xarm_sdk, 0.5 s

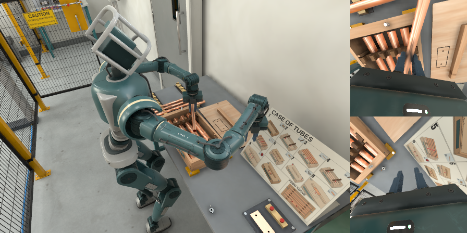R 492 -365 183, -1 0 -100, 89 -46 -1, 30. L 399 19 125, 0 2 -100, 90 -43 -1, 18. Base. Camera -55 -860 941, 27 70 -66, 90 -42 -8
right.set_servo_cartesian([491.9, -365.3, 183.2, -179.4, 0.5, 62.8])
right.set_gripper_position(235)
left.set_servo_cartesian([399.1, 18.6, 124.8, -179.4, -1.1, 64.6])
left.set_gripper_position(140)
base.move(0.0, 0.0, 0.0)

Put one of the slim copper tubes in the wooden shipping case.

right.set_servo_cartesian([491.7, -365.4, 183.2, -179.3, 0.5, 62.8])
left.set_servo_cartesian([400.3, -71.2, 115.2, -179.7, -0.3, 85.4])
left.set_gripper_position(71)
base.move(0.1, 0.1, 0.0)
